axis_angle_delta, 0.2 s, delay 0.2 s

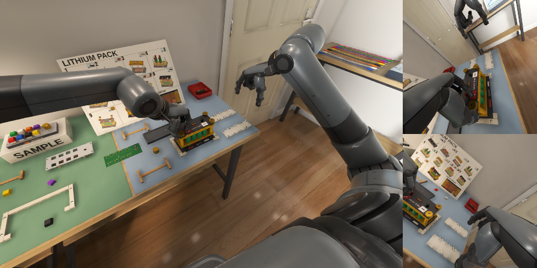R 514 -383 178, 1 1 -100, 99 16 1, 53, tips 17 -1 124, 28 93 126, 6 44 75, -13 40 67. L 514 -121 100, 0 0 -100, -61 80 0, 17, tips 17 -24 124, 26 -72 125, 6 -44 74, -13 -40 66. Base. Camera 124 -31 504, 63 -27 -73, -40 -92 0

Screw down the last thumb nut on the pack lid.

right position: 0.0 0.0 0.0; gripper: 5.3; thumb: 0.0 0.0 0.0; index: 0.0 -0.1 0.0; middle: 0.0 0.0 0.0; ring: 0.0 0.0 0.0
left position: -0.1 0.2 0.0; rotation: 0.01 -0.01 1.00 29.4; gripper: 1.6; thumb: 0.0 0.0 0.0; index: 0.0 0.2 0.0; middle: 0.0 0.0 0.0; ring: 0.0 0.0 0.1
base: 0.0 0.0 0.0
